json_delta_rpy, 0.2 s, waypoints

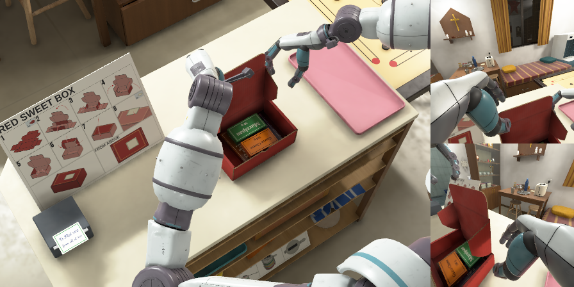R 780 -122 144, -19 46 -87, 92 40 1, 51, tips 21 22 153, 30 94 155, 6 94 155. L 778 119 312, 14 -41 -90, -99 -2 -14, 43, tips 21 -25 153, 30 -89 154, 6 -88 154. Base. Camera -32 662 1627, 42 -29 -86, -55 -84 1

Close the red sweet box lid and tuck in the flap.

{"right": {"position": {"x": 1.6, "y": 11.0, "z": -27.0}, "rotation": {"roll": -6.2, "pitch": -3.0, "yaw": 7.4}, "grip": 0.56, "thumb": {"thumb_x": 0.1, "thumb_y": -8.1, "thumb_z": 0.0}, "index": {"index_x": 0.0, "index_y": 7.7, "index_z": 0.0}, "middle": {"middle_x": 0.0, "middle_y": 6.7, "middle_z": 0.0}}, "left": {"position": {"x": 1.6, "y": -52.6, "z": 4.9}, "rotation": {"roll": 7.6, "pitch": -1.0, "yaw": 0.9}, "grip": 0.33, "thumb": {"thumb_x": 0.5, "thumb_y": -4.5, "thumb_z": -0.5}, "index": {"index_x": 0.0, "index_y": 2.7, "index_z": -0.5}, "middle": {"middle_x": 0.0, "middle_y": 2.0, "middle_z": -0.5}}, "base": {"forward": 0.1, "left": 0.0, "turn_left": 0.0}}
